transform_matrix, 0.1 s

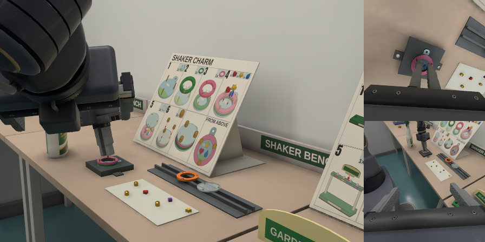R 279 -92 266, 25 82 -51, 96 -25 8, 110. L 447 435 48, 12 -22 -97, 48 -84 25, 11. Camera 200 -570 370, 40 89 -23, 91 -41 1
right matrix: 0.066 0.965 0.255 0.279 0.514 -0.252 0.820 -0.092 0.855 0.077 -0.513 0.266; gripper: 0.110
left matrix: 0.868 0.481 0.121 0.447 0.496 -0.841 -0.219 0.435 -0.003 0.250 -0.968 0.048; gripper: 0.011

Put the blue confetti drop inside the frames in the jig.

right matrix: 0.066 0.965 0.255 0.279 0.513 -0.252 0.820 -0.092 0.856 0.077 -0.512 0.266
left matrix: 0.868 0.493 0.054 0.446 0.496 -0.862 -0.103 0.436 -0.004 0.117 -0.993 0.048
